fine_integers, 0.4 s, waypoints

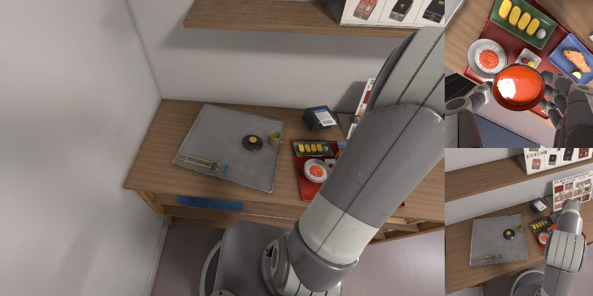R 484 -260 152, -1 1 -100, 61 -79 -1, 98, tips 0 -62 176, 30 51 178, 0 59 178, -30 51 178. Base. Camera 11 170 766, 56 11 -82, 19 -98 0
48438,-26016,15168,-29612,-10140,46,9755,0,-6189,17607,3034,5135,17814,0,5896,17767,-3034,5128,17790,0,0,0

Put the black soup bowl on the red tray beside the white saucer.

48394,-35916,12837,-29782,-10022,-55,8282,0,-4548,17568,3034,4580,17749,0,4153,17693,-3034,4487,17744,-4,4,1
